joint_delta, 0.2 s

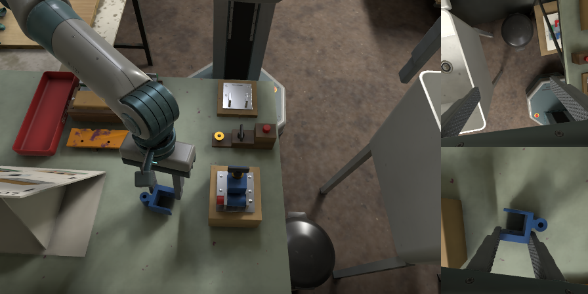R joints 99 26 -105 82 93 -76 64, 723 -146 831, 13 -1 -99, -14 -99 -1, 48. L joints 134 48 -114 94 -61 98 -138, 572 336 1095, 0 0 -100, 0 -100 0, 128. Torso joints 573. Base. Camera 938 -27 1451, -48 -1 -88, -9 100 4

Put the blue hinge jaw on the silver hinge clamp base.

R495501499500499501495516 B500500500
